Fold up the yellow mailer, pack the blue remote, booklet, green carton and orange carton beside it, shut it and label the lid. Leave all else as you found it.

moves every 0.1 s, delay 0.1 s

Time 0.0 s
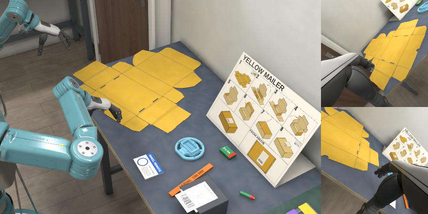C542 R445777533500600500592500540096t515488623i521606624m504606625e444736454 L390755616500600500408500460096t515512623i521394624m504394625e320757628

hold
B501505502
B504517507
B507531514
B510544519
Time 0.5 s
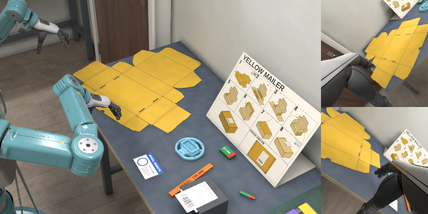C542 R443777543500600500591500542096t515488623i521606624m504606625e444736463 L386755624500600500409500458096t515512623i521394624m504394625e315757634

B511551521
B511551521
B510544519
B507533515
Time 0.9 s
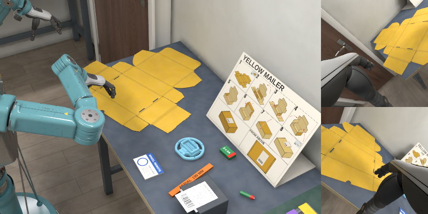C542 R435777573500600500588500548096t515488623i521606624m504606625e442736493 L373755651500600500412500452096t515512623i521394624m504394625e302757655

B504519509
hold
hold
hold
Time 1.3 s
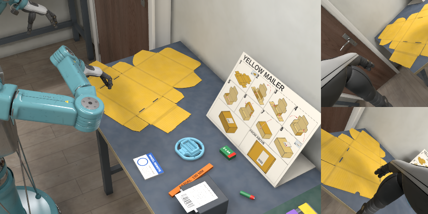C542 R433777578500600500587500549096t515488623i521606624m504606625e441736499 L370755655500600500413500451096t515512623i521394624m504394625e299757660

hold
hold
hold
hold
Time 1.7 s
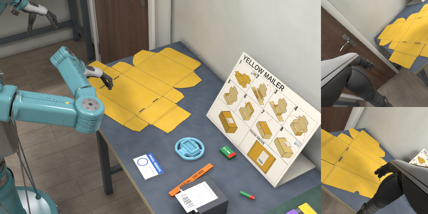C542 R433777578500600500587500549096t515488623i521606624m504606625e441736499 L370755655500600500413500451096t515512623i521394624m504394625e299757659

R520505502 L520512499500497501500t500496501i500505501m500505500e505492507
R540510504 L539525498499494501500t500490501i500510501m500511500e514486511
R549512503500500501500 L547531498499492501500t500496501i500502501m500502500e523490509
R549512503 L547531498499492501500t500486502i500508501m500505500e533503500
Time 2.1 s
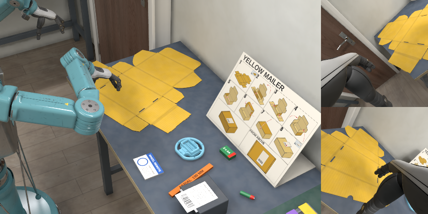C542 R446780580499600499587501549096t515488623i521606624m504606625e441736496 L383763655498600499417498445089t515505624i521401626m504401625e305753663

R549511504500500500500 L546530499498492501500t500496500i500504500m500504500
R549512504 L547531498498493501500i500502500m500505500
R548512504500499500500 L548531498499493501500t500503499i500498498m500501500
R548512504 L547531498500492500500t500489501i500501501m500505500
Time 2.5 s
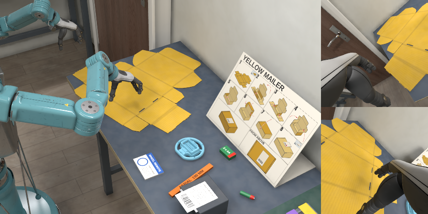C542 R470786582498600498587502550096t515488623i521606624m504606625e441736496 L406778654495600496424494435081t515500625i521404626m504405625e323759658

R549511504500500500500 L547530498500492500500t499500500i500499499m500501500
R549512504 L547531498499492501500t499500500i500499499
R549512504501500500500e498497522 L548531498499493501500t500495500i500504500m500502500
R547511504e497496527 L544529498499493500500t500503499i500499499m500499500
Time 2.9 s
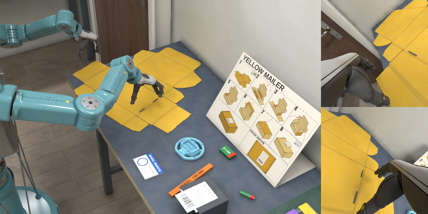C542 R488791583497600498587504549096t515488623i521606624m504606625e440735504 L423790654494600494431491428076t515497625i521404626m504406625e340761649

R541509504 L527518499t500502500i500499500m499500500
R534508504500500500500 L510506499t500506499i500500499m500498500
R530506504
R520504502 L500500500500500500500
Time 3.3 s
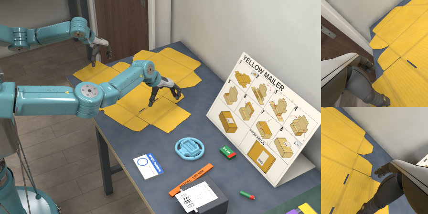C542 R504795585496600498587505549096t515488623i521606624m504606625e437734519 L430794653494600493434491425079t515500624i521406625m504406625e346761645

hold
hold
hold
R500512500500500499500 L500511500
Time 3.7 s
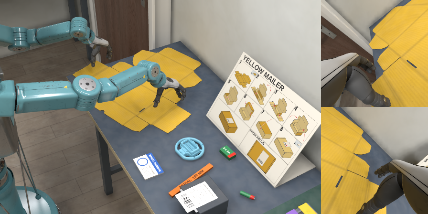C542 R505795584496600498587504549096t515488623i521606624m504606625e436733522 L430794653494600493434491425080t515501624i521406625m504406625e346761645

R500523499 L501522499
R500523500501500499500 L501523499
R500517500 L500517499
R500509500 L499509499
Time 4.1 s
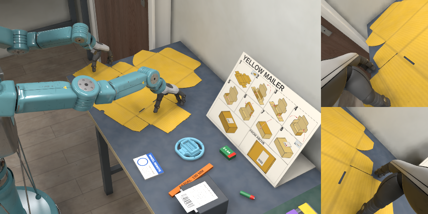C542 R505803584498600499587502550096t515488623i521606624m504606625e433737526 L431802653494600493434491425080t515501624i521406625m504406625e345764643

hold
hold
hold
R496503497 L497503495t500496500i500503500m500503500
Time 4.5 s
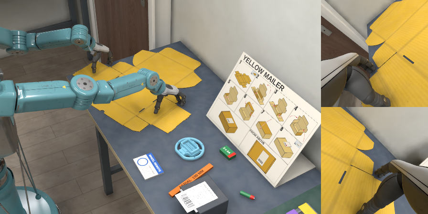C542 R506803585499600500587501550096t515488623i521606624m504605625e432737527 L431802653495600494434492425080t515501624i521406625m504405625e344764643

R492502494498500502500 L495503490t500491500i500509500m500509500
R485502489498499503500m501501501 L493503491499502501500t500487500i500512500m500513500
R478501485m500498501 L491503495499504501500t500495500i500506500m500513501
R473502482m500496501e512504453 L489503498499506501500t500496500i500498500m500505500
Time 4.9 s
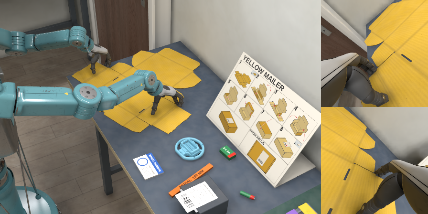C542 R500803581498600498586503550096t515488623i521607624m504610625e437740512 L428803650495600494432492427060t515490624i521415625m504416625e342765643

R470502480499499502500 L488503498499506501500t500499500i500501500m500499500
R468502479m500495501 L488503499500506501500t500493500i500507500m500501500
R468502479499499503500m500495501 L487503499500507501500m500501500
R468502479 L487503499499507501500m500502500
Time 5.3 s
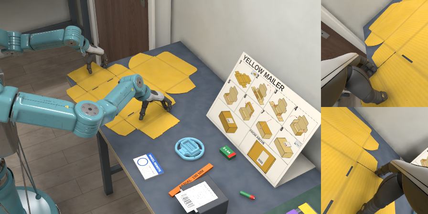C542 R488803573497600498586503551096t515488623i521607624m504608625e439741495 L424803650495600495425493434053t515485624i521417625m504417625e336766646

R468502480i500499501m500495501 L488503498499506502500t500495500i500506500m500504500
R468502480498499502500 L488503498499506502500t500503500i500502500m500502500
R468502479498499503500e498498474 L487503499499507501500m500502500
R468502479e497497475 L487503499499507501500t500504500e486497509
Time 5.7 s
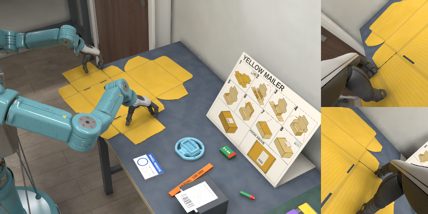C542 R474803564496600498585505552096t515488623i521605625m504606625e438741482 L419803649494600495419493441051t515485624i521419625m504420625e331767648

R468503479499499502500e496498476 L487503499500507502500
R471503482499500502500 L489503499500506502500
R476503487498502502500m501498500 L490503498499505501500i500502500
R480503490498503502500i500502499 L492503498499504501500
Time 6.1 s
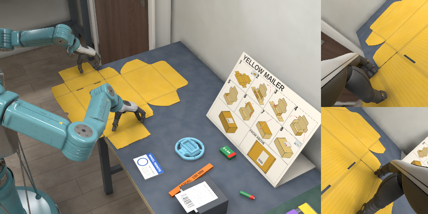C542 R463803558496600497585505552096t515488623i521604625m504606625e437741474 L415803649494600496415493448052t515486624i521418625m504420625e326766651

R481503491499503502500 L492503498499503501500i500503500
R485503492499503502500 L494503498500502502500m500500501
Ri501503499m500498501 L496503499500501502500
R498498498 L499497501i499504501
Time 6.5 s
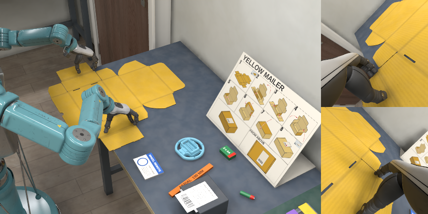C542 R458802555495600498587505549096t515488623i521604625m505608625e436742471 L413803648493600496413492451052t515487624i521420625m504420625e324765652

R503487500i501504498 L501487503
R509481500502501505500i500502499m499496501 L502482499496500498500i500501500
R514482500506502510500m499500500 L499489488491501492500i500498499m500500499
R518486501509503513500i500502499m499502499 L496497480487501489500
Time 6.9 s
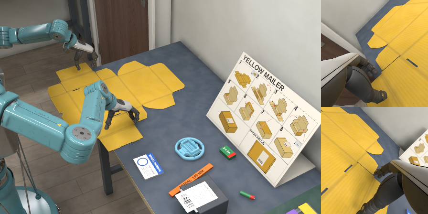C542 R461796555485599503587512547096t515488623i521603625m504604626e437738470 L413798645500599487412494453051t515487624i521421625m504420625e322765653

R519487501510503515500i500503499 L494500478486500488500i500498500
R519488501510503515500 L495500478485500487500
R519488501510503515500 L495500477485501487500
R518488502510503514500 L495500478486501488500
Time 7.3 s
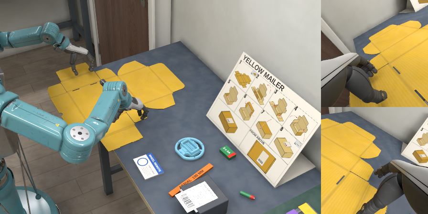C542 R468791556466593516586523546096t515488623i521604625m504606625e437736469 L412797636516594469411500454052t515487624i521420625m504420625e311769650

R517488502510503514500 L495500478486500488500
R513491502508503511500 L495501477485500487500
R506496501504502506500 L495502477485501487500
L495502477485501487500
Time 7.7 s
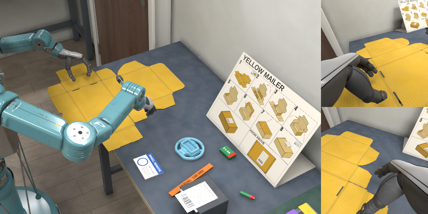C542 R473786558453584528583531546096t515488623i521605625m504606625e437736470 L410797625532580450412506454052t515487624i521420625m504420625e301772645

L495501478485500488500
L495502477486500488500
L496502477486501487500
L497502482489501490500
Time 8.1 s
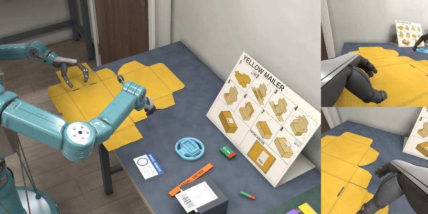C542 R473787558453584528583531546096t515488623i521605625m504606625e437736470 L409797615545561434413513453052t515487624i521420625m504420625e293775640

L498502492494500496500
L499500498498500499500
L500500500
hold
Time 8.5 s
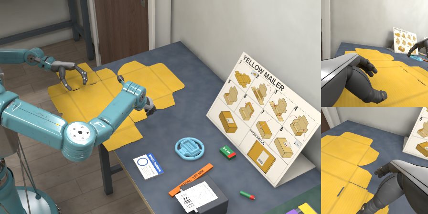C542 R473787558453584528583531546096t515488623i521605625m504606625e437736470 L408797612547555431413514452052t515487624i521420625m504420625e292775639

R505498500502502502500 L501506497
R514496501505507507500e502498504 L502516491500498501500
R520494502508510511500 L503521490499498502500
R521493502508512512500 L502519495498499502500
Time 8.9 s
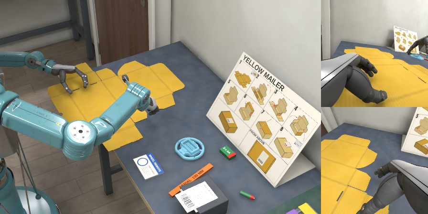C542 R479784559448575539584537540096t515488623i521605625m504606625e438736472 L409802610548555431414513450052t516487624i521420625m505420624e293778636

R520494502508512512500 L500513499501500499500
R520494503508511512500 L498512499506500494500m499499501
R521495502508511512500 L498511498508500489500t496500500
R520495503508512512500 L498510498509500486500t492501500m498499501
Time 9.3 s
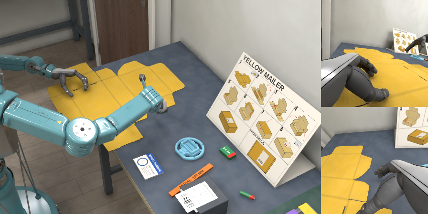C542 R487781560443560557582548531096t515488623i521605625m504606625e439737477 L409803610555552435417527452050t523485624i521420625m506421625e292777637

R519495503507512511500 L498509498510500486500t489502500m498498501
R519494504507512511500 L499509498510499486500t488502500m497498501
R519494504508512512500 L499510499510499486500t486503500
R519495504508512512500 L500510499510500486500t485503500
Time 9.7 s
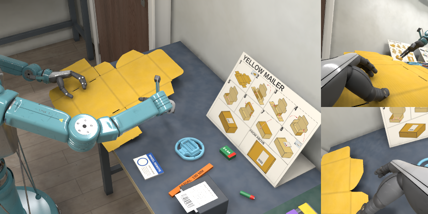C542 R493778562445545571578558524096t515488623i521605625m504606625e440738482 L408803609565547441425548455050t522485624i521420625m505420625e292773642

R514497504506509509500 L501510500510500487500t483503500m498498501
R507499503503504504500 L501511500510499487500t482503499m498498501
L502511501510499486500t481504499
L503511501511499486500t480504498m498497501
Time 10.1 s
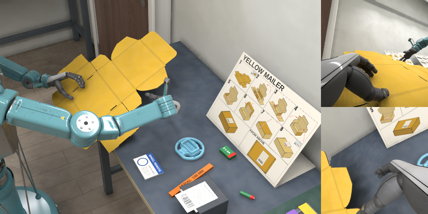C542 R497776563448536577575563521096t515488623i521605625m504606625e440739486 L407803608576537447440571464050t521485625i521420625m504420625e295773643

L504511502511499486500t479504498
L504511502511499486500t478504498
L505510503509500490500t477505498m498498502
L506509504505500496500t477505498
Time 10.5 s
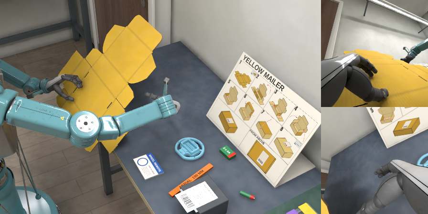C542 R497776563448536577575563521096t515488623i521605625m504606625e440739485 L406803607582528451454584472050t519485624i521420625m504419625e298776640

Lt477506497
Lt476506497
L508508506
Lt476507497
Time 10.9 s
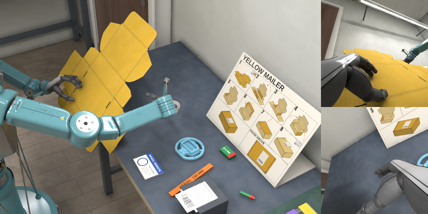C542 R497776563448536577575563521096t515488623i521605625m504606625e440739485 L406803607583527451455585472051t518485624i521420625m504419626e299776640

Lt475507496m498500501
R504503502
R505504502 Lt475507496
Lt475507496
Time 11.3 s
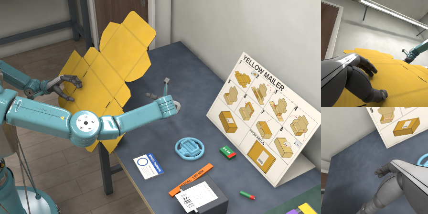C542 R497777563448536577575563521096t515488623i521605625m504606625e440739487 L406803607583527450455585472051t517486624i521420625m504419626e299776640

Lt474507496m498500500
hold
Lt474508496
Lt475508496
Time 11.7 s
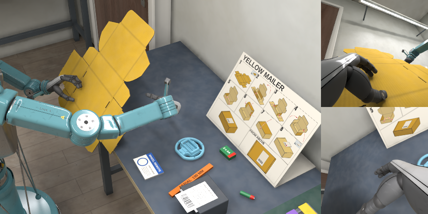C542 R497776563448536577575563521096t515488623i521605625m504606625e440739487 L406803607583527450455585472052t516486624i521420625m504419625e299776640

R498501509500499501500 Lt476508496
R491501524501498501500 L507510508504499501500
R485500537502497502500 Lt477508496m498501501
R482501541503496502500
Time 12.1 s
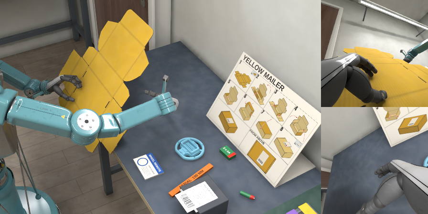C542 R493776571445534577573563524096t515488623i521605625m504606625e440740490 L406803607583526451456586472052t516486624i521420625m504419625e299776640

R482500540503496502500 Lt477509497m498501502
R482500540503496502500e499501520 Lt485507498m499500501
R482500540503496502500e499499522 L507510508503499502500t496499500i500503500m500501501
R483500540503496502500 Lt498494500i500505500m500502500
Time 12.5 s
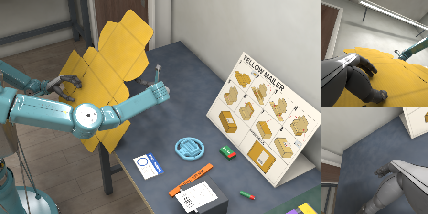C542 R484775588440529574570564532096t515488623i521605625m504606625e439740499 L406803607583527451456586473051t518485624i521420625m505419625e299776640

R486502533502497503500 L507508506501499504500t497496500i500504500
R492505519501497505500 L508506505497499510500t494498500i500501500
R498506508501497504500 L508504505493498514500t492501500i500498500m498504499
R502506504503498498500 L507505505492498516500t492502500m498503500
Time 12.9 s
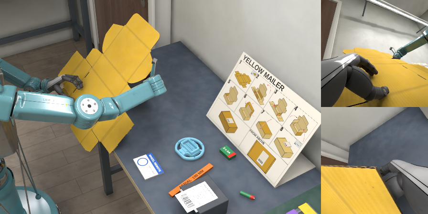C542 R480776597435524572565567537096t515489623i521605625m504606625e438740509 L407804608579533449447579469047t523482624i521423625m507418625e297775642

R505505504505499493500 L507506505492499517500t492502500i500498500
R505505503505500491500t500497499 L506507505492499518500
R505505503505500491500 L506507505491499518500t493502500i500499500
R504505503506500491500t499495498 L505509504491500519500
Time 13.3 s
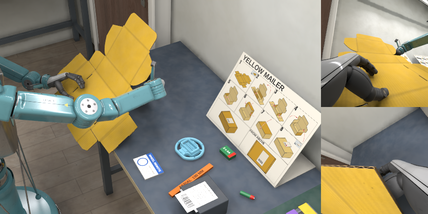C542 R482778598437526573573554543096t515492624i521605625m504606625e437743509 L408803608570544444430558458049t521485624i521422625m508420624e294773643

R503506503505500491500t499493498 L505509504491500519500i500499500
R502509501504501492500t500493498 L504510504491500519500m496500501
R500510501504501493500t500493498 L503510503491500519500
R500511500504500494500t501493498 L503510503491500519500
